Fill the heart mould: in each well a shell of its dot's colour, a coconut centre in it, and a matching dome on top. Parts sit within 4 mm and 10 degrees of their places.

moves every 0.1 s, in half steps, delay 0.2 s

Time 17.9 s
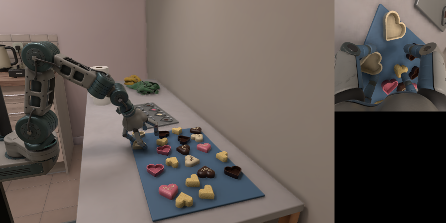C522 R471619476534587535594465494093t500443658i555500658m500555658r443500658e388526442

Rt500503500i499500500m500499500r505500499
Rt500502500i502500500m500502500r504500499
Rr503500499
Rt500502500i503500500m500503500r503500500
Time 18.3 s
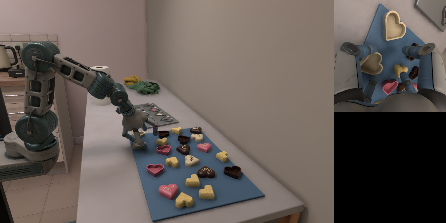C522 R471619476534587535594465494086t500445657i550500657m500550657r445500658e388526442

Rr502500500
Rt500504500i498500500m500498500r507500500
R500498500t500505500i496500500m500496500r508500500
R500486503r509500500
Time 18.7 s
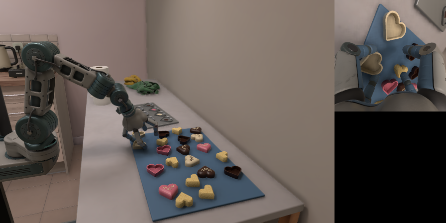C522 R471619476534587535594465494089t500445657i552500657m500552657r444500657e388526442

R500468503i497500500m500497500
R507450519500502497500
R517440548498504499500r507500499
R527450583500508500500i501500500m500501500
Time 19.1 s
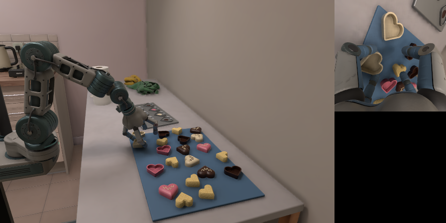C522 R471616476534587535594465494085t500445657i549500657m500549657r445500658e387526442

R537468608500512500500t500504500r505500499
R543486620500514500500i502500500m500502500
R542494624500514500500
R542500624500514500500
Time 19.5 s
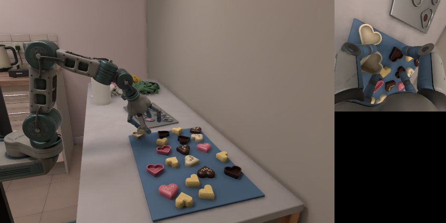C522 R476606491537587533593465489085t500445657i549500657m500549657r445500658e388525450

R542500624500514497500i499500500m500499500r507501499
R543500626500514497500t500505499i498500500m500498500r508501499
R542500624500514497500r508501499e551528588
R543502623501514498500r508501500
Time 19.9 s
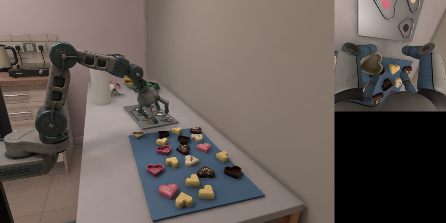C522 R485606517539587529592465479086t500445658i550500657m500550657r444500657e399528466

R543502623501514498500t500503500i501500500m500501500r506501500
R541502619500514497500t500502500i502500500m500502500r505501500
R536500609500512497500i503500500m500503500r504501499
R530500586500510497500r505501500
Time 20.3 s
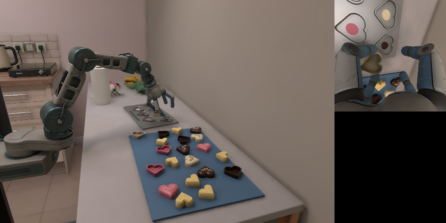C522 R494606542542587525589466470084t500446657i548500657m500548657r444500658e409534485

R524500562501508498500t500504500i499500500m500499500r508501499
R515500539i497500500m500497500r509501499
R507500516t500505499r508501499
Rr508501499
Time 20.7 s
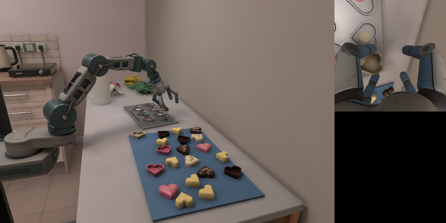C522 R500606560544587522587465464087t500445657i551500657m500551657r444500658e415543503

Rr507501500
Rt500503500i502500500m500502500r506501500
Rt500502500i503500500m500503500r504501500
Rr504501499
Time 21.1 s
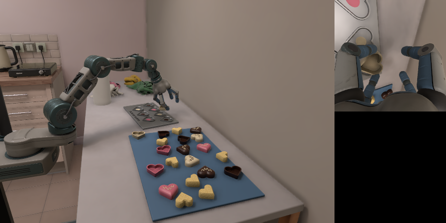C522 R501606564545587522586465463084t500446657i548500657m500548657r445500657e416545505

R501498498t500503500i501500500m500501500r505501499
R503498497t500504500i498500500m500498500r508502499
Rt500505500r508502500
Rr508502500
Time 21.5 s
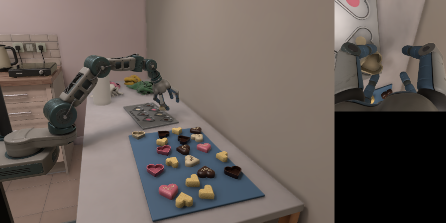C522 R502606563545587522586465463086t500445657i550500657m500550657r444500657e416544505

Rr507502500
Rt500504499r507502499
R499500502t500502500i502500500m500502500r505501499
R491502511i503500500m500503500r504501499
R485504521498500499500t500502500r504501500
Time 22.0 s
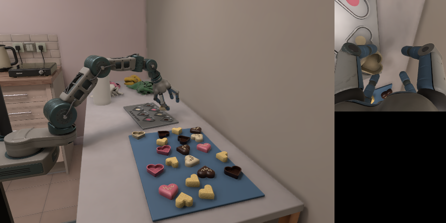C522 R502606563545587522586465463084t500446657i549500657m500549657r444500658e416544505

R478508532t500504500i499500500m500499500r507501500
R475514536t500505499r508501499
R477524533i497500500m500497500r508501499
R481532526r508502499
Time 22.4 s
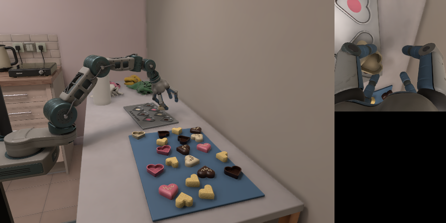C522 R499607567545587521586464463087t500445658i551500657m500551657r444500658e414545508

R489536517i499500500r507501499
R494534508t500504500i501500500m500501500r506501499
R499528502t500503500i502500500m500502500r505501499
R500520500t500502500i503500500m500503500r504501500
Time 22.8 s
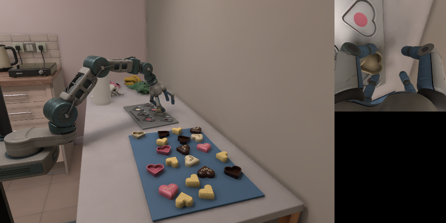C522 R495613573545587521586464463084t500445657i548500657m500548657r445500658e413546511

R500510500i502500500r504501500
Rt500504500i499500500m500499500r507502500
Rt500505500i498500500m500498500r508502499
Rr508502499
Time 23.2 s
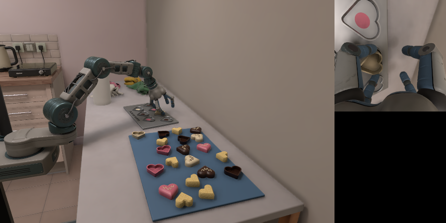C522 R495618573545587521586464463086t500445657i550500657m500550657r444500657e414547512

Ri498500500m500498500r508502499
Rt500502500i499500500m500499500r504501500
R502500501t500500499i501500500m500501500r499500500
Rt500498500i504500500m500504500r497500500
R502498501t500496500i506500500m500506500r496500500
Rt500491500i513500500m500513500r491500500
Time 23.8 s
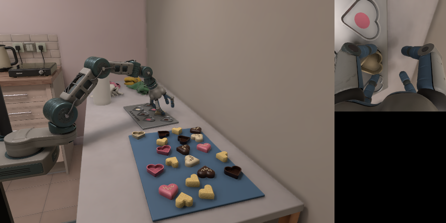C522 R495618573545587521586464463085t500445658i548500657m500548657r444500658e414547512

R500498500t500491500
Rt500496500r497500500
Ri504500500m500504500
Rt500502500
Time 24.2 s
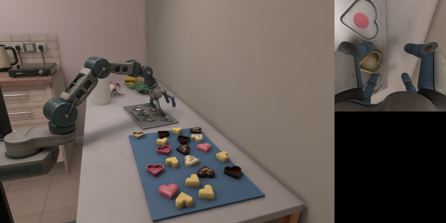C522 R495617573545587521586464463100t500438657i557500657m500557657r438500658e414547512

hold
hold
R497476495500496500500
R493456486500492500500
R479452456500478503500
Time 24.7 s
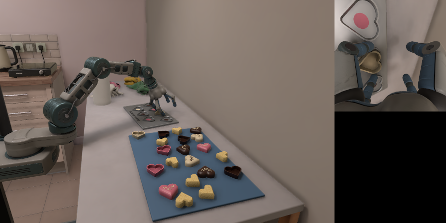C522 R495617573545587521586464464107t500437657i563500657m500563657r436500658e414547512

R464466425499464504500t500499500i501500500m500501500
R453480397499454504500
R447492389499448504500
R443500388497444503500
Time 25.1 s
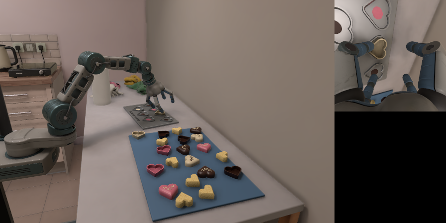C522 R490609563540587529592465480107t500437657i563500657m500563657r436500658e411540501

R443502388496444505500
R441500387498446506500
R441500387498446506500
R441502387497446503500
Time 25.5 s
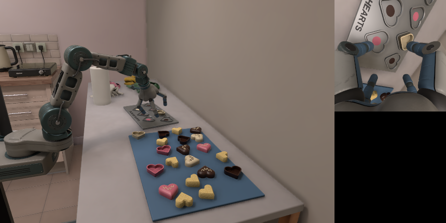C522 R478608540525588539592466517108t500436657i563500657m500563657r436500658e406531477

R443502388497446503500
R445504395496450505500
R451506406497456503500e494502442
R464514431497468503500e498504456
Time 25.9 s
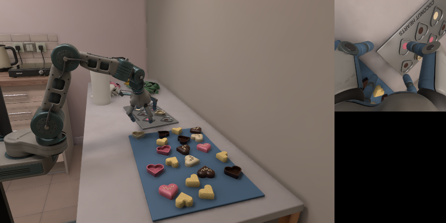C522 R465608517508589544580468551108t500436657i563500657m500563657r436500658e401529460

R478520455499480502500
R490516481499490502500
hold
R498500499
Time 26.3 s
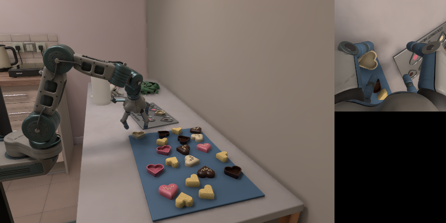C522 R459611505499590544569469566108t500436657i563500657m500563657r436500658e400529451

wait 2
R508508499
R516516500
R517526501
R512532502
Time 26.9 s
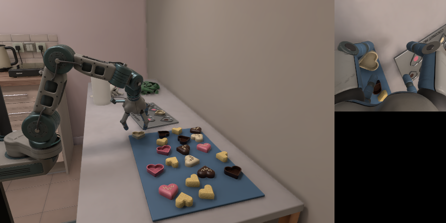C522 R458612504498590543568469567108t500436657i563500657m500563657r436500658e401529451

R504532501
R500524500
R498514499
hold
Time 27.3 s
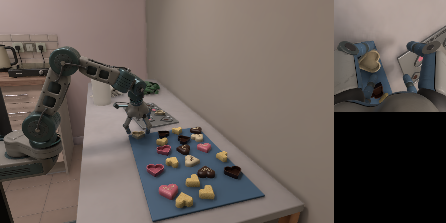C522 R461618505498590543568469567108t500436657i563500657m500563657r436500658e404531452

hold
Rt500501500i499500500m500499500
Rt500504500i493500500m500493500r506500500
Rt500505500i495500500m500495500r504500500
Rt500505500i495500500m500495500r504500500
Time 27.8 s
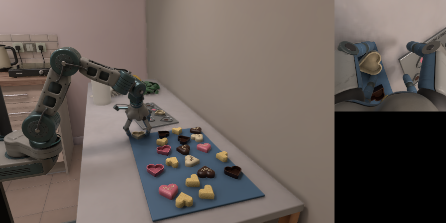C522 R461620505498590543568469567108t500436657i563500657m500563657r436500658e405531452

Rt500505500i496500500m500496500r505500500
Rt500502500i495500500m500495500
Rt500504500i492500500m500492500r508500500
Rr506500499
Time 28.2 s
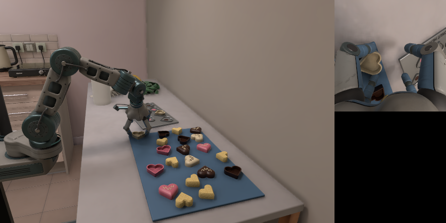C522 R461620505498590543568469567096t500442657i557500657m500557657r441500658e405531452

Rt500506499i494500499m500494499r507500499
Rr505500499
Rt500504500i499500500m500499500r503500500
Rt500502500i502500500m500502500
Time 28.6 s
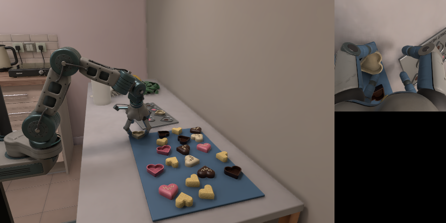C522 R461620505498590543568469567086t500445657i549500657m500549657r445500658e405531452

Rr503500500
Rt500501500
Ri502500501m500502501r503500500
hold
Rt500504500i497500500m500497500r507500499
Ri495500499m500495499r508500499
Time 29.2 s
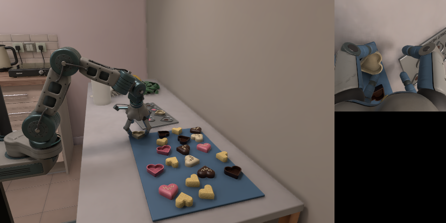C522 R461620505498590543568469567088t500444657i551500657m500551657r444500658e405531452

R499488502t500505499i495500499m500495499r508500499
R500470503
R500454518500508500500
R500448547500518500500t500504500i500500501m500500501
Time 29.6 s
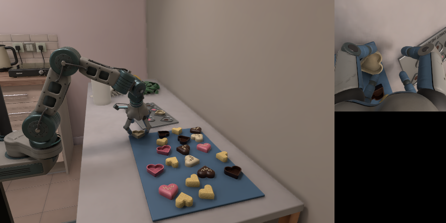C522 R461618505498590543568469567083t500445657i547500657m500547657r445500657e404531452

R499456578500530500500t500503500i502500500m500502500r505500499
R498472601500540500500t500502500i503500500m500503500
R497488612500544500500i503500500m500503500r503500500
R497496615500546500500t500503500i501500500m500501500r505500500
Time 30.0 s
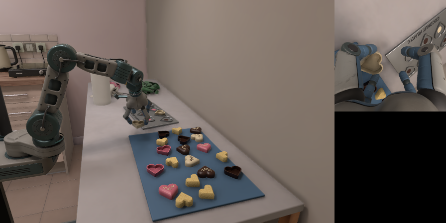C522 R461609513503590543576469558083t500445657i547500657m500547657r445500657e400529455

R497500615498548499500t500505500i498500500m500498500r507500500
R498502614500550497500i497500500m500497500r508500500
R497500615500548497500
R497500615500548497500
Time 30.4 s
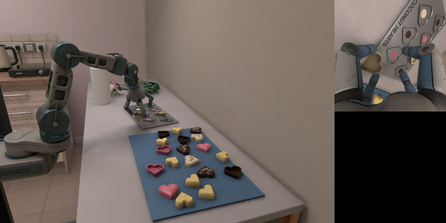C522 R461608540518590539592470526084t500445657i549500657m500549657r444500658e397527468

R497502615500550500500t500503500i501500500m500501500r506500499
R495502614500550500500i502500500m500502500r505500499
R495504605500548497500t500502499i503500500m500503500r504500499
R494508597500542497500t500502500r503500500
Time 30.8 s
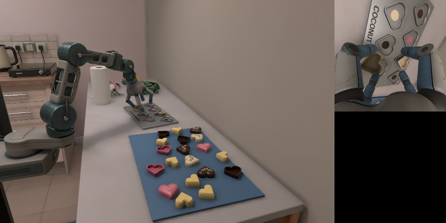C522 R461608563530590530595470493083t500445658i547500657m500547657r445500658e397529487

R496516576500532497500t500503500i501500500m500501500r505500500
R498524548498522499500t500505500i498500500m500498500r508500500
R499522523498512499500i497500500m500497500r508500499
R499512507
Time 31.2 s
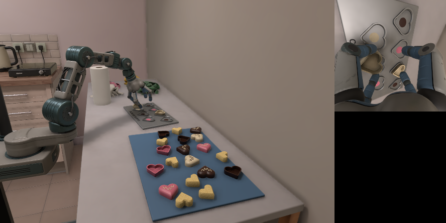C522 R460610580537590521590470469086t500445658i549500657m500549657r444500658e396534509

R500504500501500498500
R501500498t500503499i501500500m500501500r505500499
Ri502500500m500502500r504500499
Rt500502500i503500500m500503500r504500500
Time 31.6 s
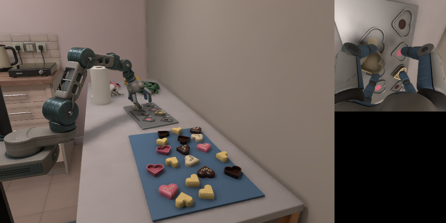C522 R460613583539590519588469464083t500445658i547500657m500547657r445500658e396536514

Ri503500500m500503500r504500500
R499500507t500503500i501500500m500501500r506500500
R498502521t500505500i497500500m500498500r508500500e506514515
R496506536m500497500r508500499
R497508544m500497500
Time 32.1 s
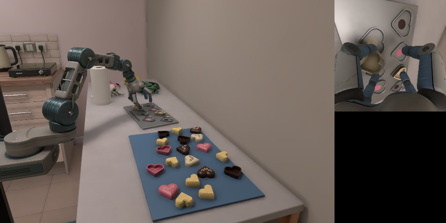C522 R460612584539590519588469465086t500445658i550500657m500550657r444500658e396536514

R495512546i499500500r507500499
R497518537t500503499i501500500m500501500r505500499
R500520521i503500500m500502500r504500499
R501520508m500503500
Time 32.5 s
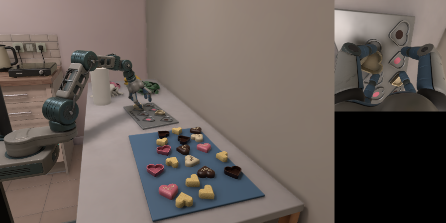C522 R459614592539590519588469465083t500445658i547500657m500547657r445500658e397541521

R500512503t500502500i503500500m500503500r503500500
R498506499t500503500i499500500m500500501r506500500
Rt500504500i497500500m500497500r508500500
Rt500505500
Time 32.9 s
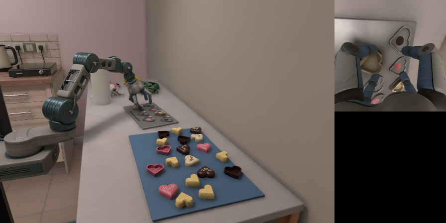C522 R459618595539590519588469465085t500445657i549500657m500549657r444500657e397543524

hold
R500500500t500503500m500499500r505500500
R502500501t500501500i501500500m500501500r502500500
Rt500499500i502500500m500502500r499500500
R502500501t500497500i504500500m500505500r497500500
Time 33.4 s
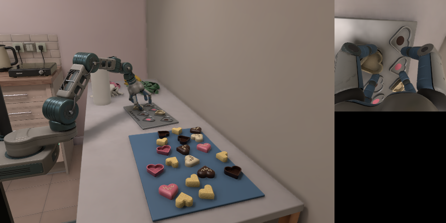C522 R459618595539590519588469465082t500445658i547500657m500547657r445500658e397543524

Rt500495500i506500500m500506500r495500500
R501498498t500490500i514500501m500514501r490500500
Rt500492500
Rt500498500i509500500m500509500r497500500
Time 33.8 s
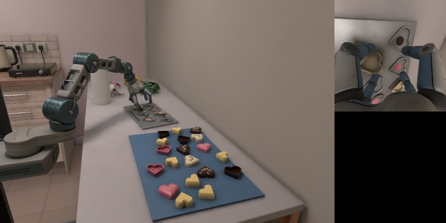C522 R459618595539590519588469465090t500442658i550500657m500550657r442500658e397543524

Rr501500500
hold
R500498500i501500500
hold
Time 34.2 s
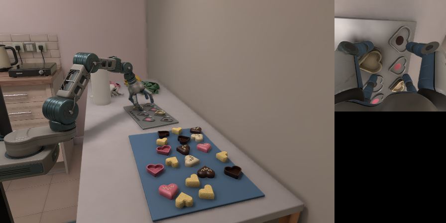C522 R459618595539590519588469465107t500436658i562500657m500562657r436500658e397543524

R501488498
R502468494
R512454473500508500500
R525454440500520500500
R539468407500530500500i501500500m500501500
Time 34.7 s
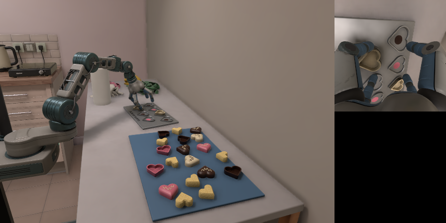C522 R460615595539590519588469465107t500437658i563500657m500563657r437500658e397542523

R546482387500534500500
R550494380500538500500
R548500378500538500500
R548500378497538500500
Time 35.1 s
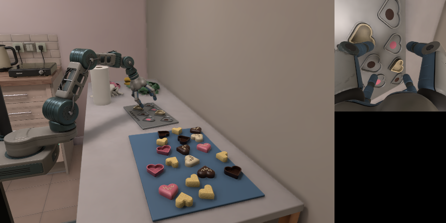C522 R467608578542590512580469449107t500437658i563500657m500563657r437500658e397537514

R548498378497538500500
R548500378500538500500
R547500377500538500500
R545498376500538500500
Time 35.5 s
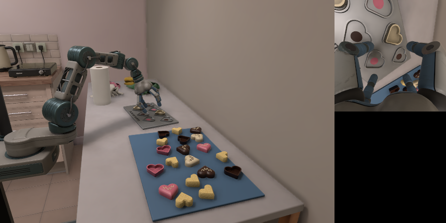C522 R477608552544590500563469429108t500437658i563500657m500563657r437500658e400534504

R544500377497538500500
R545500378497538500500
R545500378500538500500
R541500383500538500500e530510465
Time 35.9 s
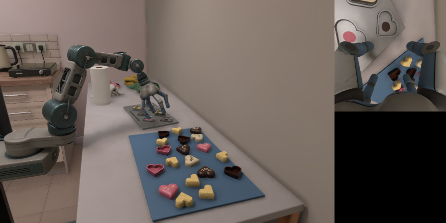C522 R486608526542590488542469415108t500437658i563500657m500563657r437500658e403532495

R538504390500534500500
R531512414498526499500
R521520442498518499500
R510518469498510499500
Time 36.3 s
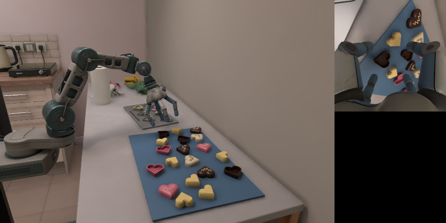C522 R495608501537590477518469407108t500437658i563500657m500563657r437500658e409534488

R503512487
R500504497500502500500
R499500502
hold
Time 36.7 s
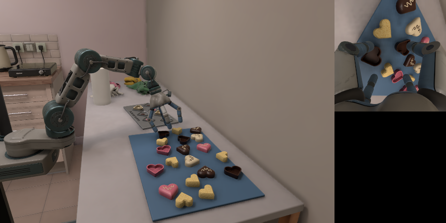C522 R498611492535590474509469406108t500437658i563500657m500563657r437500658e412535486

hold
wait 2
R499498502
hold
hold
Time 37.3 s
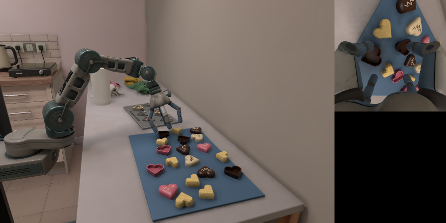C522 R498611492535590473509469405108t500437658i563500657m500563657r437500658e412535486

hold
R508508496
R515516492
R516526490
R511534493
